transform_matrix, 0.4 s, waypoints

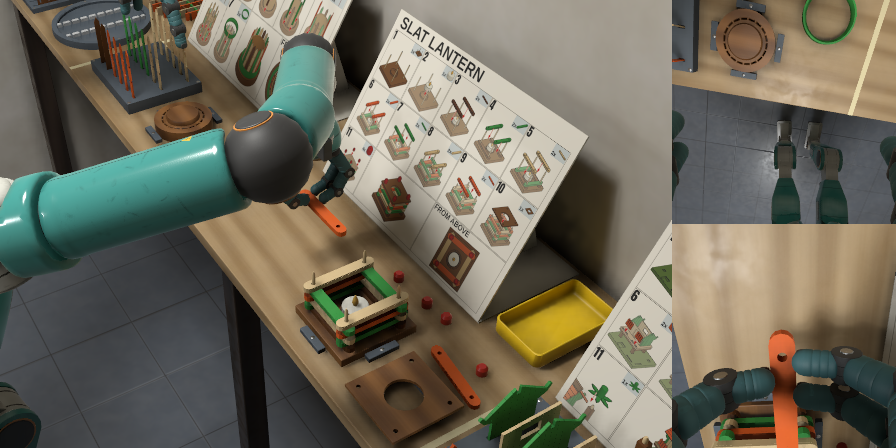R 543 -221 101, 1 0 -100, 99 -12 1, 10, tips 0 -14 130, 12 13 131, -12 13 131. L 509 129 263, 0 0 -100, 0 -100 0, 126, tips 0 75 145, 12 -74 147, -12 -74 147. Base. Camera -110 -1078 953, 49 60 -64, 77 -63 0
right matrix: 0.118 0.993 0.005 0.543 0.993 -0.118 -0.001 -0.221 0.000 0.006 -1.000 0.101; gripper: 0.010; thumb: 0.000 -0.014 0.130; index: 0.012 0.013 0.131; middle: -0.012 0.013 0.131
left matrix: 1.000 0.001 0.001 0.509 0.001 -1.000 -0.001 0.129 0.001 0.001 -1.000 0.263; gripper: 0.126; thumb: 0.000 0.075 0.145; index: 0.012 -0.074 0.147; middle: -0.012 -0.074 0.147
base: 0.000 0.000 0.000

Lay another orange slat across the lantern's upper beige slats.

right matrix: 0.118 0.993 0.004 0.558 0.993 -0.118 -0.001 -0.327 0.000 0.004 -1.000 0.107; gripper: 0.000; thumb: 0.000 -0.010 0.127; index: 0.012 0.010 0.129; middle: -0.012 0.011 0.130
left matrix: 1.000 0.001 0.000 0.509 0.001 -1.000 0.000 0.130 0.000 0.000 -1.000 0.263
